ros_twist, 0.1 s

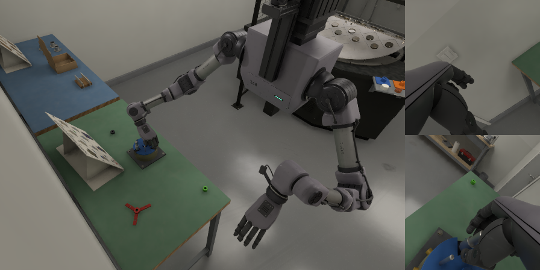R 353 -458 108, 0 3 -100, -5 100 3, 27, tips 15 26 124, 22 68 125, 5 68 125, -11 40 66, -27 37 59. L 440 269 409, 0 0 -100, -100 0 0, 96, tips 15 12 123, 26 -105 124, 5 -106 125, -16 -106 122, -40 -102 103. Base. Camera 825 395 1193, -49 -48 -72, -74 68 5

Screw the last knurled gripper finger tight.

right_twist: {linear: {x: 0.000, y: 0.000, z: 0.000}, angular: {x: 0.00, y: 0.00, z: 0.00}}
right_gripper: {position: 0.026}
right_thumb: {thumb_x: -0.005, thumb_y: 0.016, thumb_z: 0.000}
right_index: {index_x: -0.001, index_y: -0.017, index_z: -0.002}
right_middle: {middle_x: 0.000, middle_y: -0.013, middle_z: 0.000}
right_ring: {ring_x: 0.000, ring_y: 0.000, ring_z: 0.000}
right_little: {little_x: 0.000, little_y: 0.000, little_z: 0.000}
left_twist: {linear: {x: 0.000, y: 0.000, z: 0.000}, angular: {x: 0.00, y: 0.00, z: 0.00}}
left_gripper: {position: 0.096}
left_thumb: {thumb_x: 0.000, thumb_y: 0.000, thumb_z: 0.000}
left_index: {index_x: 0.000, index_y: 0.000, index_z: 0.000}
left_middle: {middle_x: 0.000, middle_y: 0.000, middle_z: 0.000}
left_ring: {ring_x: 0.000, ring_y: 0.000, ring_z: 0.000}
left_little: {little_x: 0.000, little_y: 0.000, little_z: 0.000}
cmd_vel: {linear: {x: 0.000, y: 0.000}, angular: {z: 0.00}}
